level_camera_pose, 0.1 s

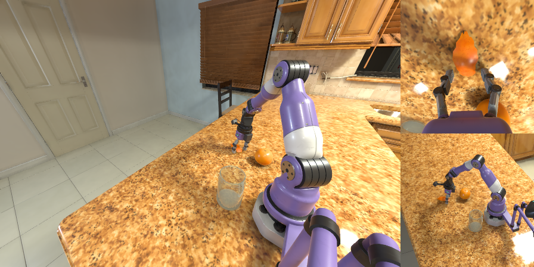R 201 417 573, -3 100 8, 93 0 37, 54. Camera 433, 0 49 87, 100 0 0
R550604393497600508593500537054

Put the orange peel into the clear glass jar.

R550604393497600508593500537032
